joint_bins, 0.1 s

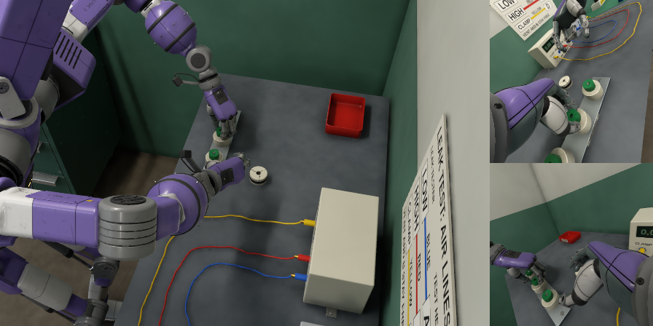R joints 129 15 -133 102 153 17 16, 482 145 934, -25 73 -64, 95 32 0, 57, tips 15 10 124, 24 82 125, 6 83 125, -10 40 66. L joints -28 111 19 104 -47 20 126, 456 322 860, 0 1 -100, -68 73 0, 21, tips 16 -28 124, 24 -64 126, 6 -64 125, -10 -43 56. Torso joints 424. Base. Camera 590 -684 1937, -4 64 -77, 100 7 0

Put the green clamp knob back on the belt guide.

128 128 128 128 128 128 128 153 128 128 128 128 128 128 128 128 128 128 128 128 111 128 149 116 140 150 96 16 128 128 128 128 128 128 128 128 128 128 128 128 128 128 128 128
